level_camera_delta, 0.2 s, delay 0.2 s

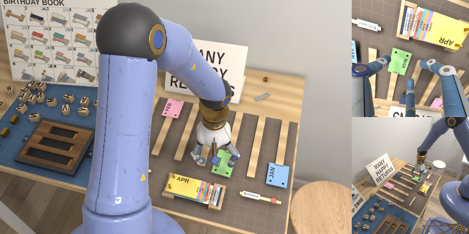R 44 827 518, -1 100 -1, -84 0 54, 63, tips 0 -55 147, 27 15 147, -28 16 147. Base. Camera 896, -6 78 62, 100 7 0

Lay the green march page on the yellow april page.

R517525512501478499501t500500500i500499500m500500501 B500500500
